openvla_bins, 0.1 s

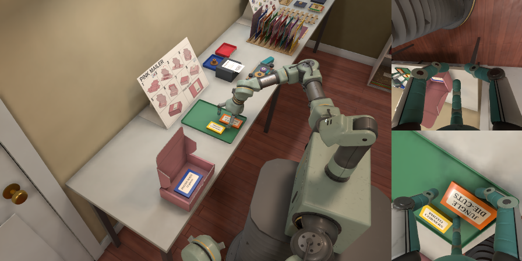R 162 -63 1494, -25 53 81, 83 55 -10, 80, tips 0 -48 146, 42 23 146, -42 24 146. L 31 377 907, 8 33 94, -18 93 -32, 35, tips 0 26 147, 23 -13 147, -22 -13 146. Base. Camera 1105, 0 -66 -75

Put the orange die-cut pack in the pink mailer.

128 128 128 128 128 128 121 128 123 128 133 131 128 122 132 128 128 128 128 128 128 128 64 128 128 128 128 128 128 128 128 128 128 128 128
